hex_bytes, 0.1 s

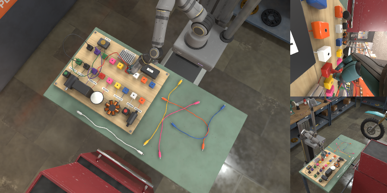R -94 1115 446, -60 73 33, -49 -1 -87, 0, tips 11 31 104, 13 50 105, 5 38 53. Base. Camera 1159, 0 97 24, 100 0 0

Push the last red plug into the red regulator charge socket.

7FE7FB8007F28047F0FFF800800800800800800800800800800800800
